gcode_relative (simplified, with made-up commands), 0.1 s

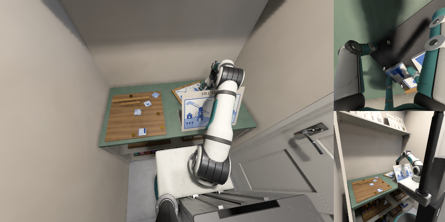R 688 -293 28, 0 0 -100, 95 30 0, 95, tips 0 -55 146, 112 -36 130, 33 45 147, -33 45 147, -113 -36 129. Base. Head -8 56. Camera 14 175 778, 55 -7 -83, -13 -99 0

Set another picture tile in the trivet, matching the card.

G91 G1 X-0.1 Y0.0 Z-0.8 A0.0 B0.0 C0.0 S81.2
M100 (thumb) 0.0 -3.3 0.0
M100 (middle) 1.9 2.5 0.0
M100 (ring) -1.5 2.5 0.0
